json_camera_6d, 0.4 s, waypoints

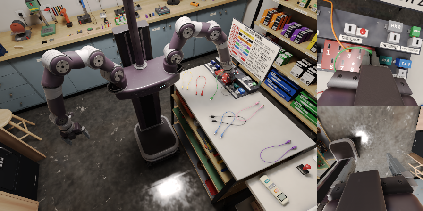R -466 198 990, 8 62 78, -93 33 -17, 94. L 575 -219 1308, 54 37 76, 36 71 -60, 8. Base. Camera 978, -8 -63 -78
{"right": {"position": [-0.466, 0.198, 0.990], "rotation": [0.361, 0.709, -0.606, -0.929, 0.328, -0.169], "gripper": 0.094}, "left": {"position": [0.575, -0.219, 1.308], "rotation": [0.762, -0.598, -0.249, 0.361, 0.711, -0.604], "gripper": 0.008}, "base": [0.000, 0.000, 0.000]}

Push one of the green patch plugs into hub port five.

{"right": {"position": [-0.466, 0.198, 0.990], "rotation": [0.361, 0.709, -0.606, -0.929, 0.329, -0.168], "gripper": 0.094}, "left": {"position": [0.575, -0.219, 1.308], "rotation": [0.762, -0.598, -0.248, 0.361, 0.711, -0.604], "gripper": 0.023}, "base": [0.000, 0.000, 0.000]}
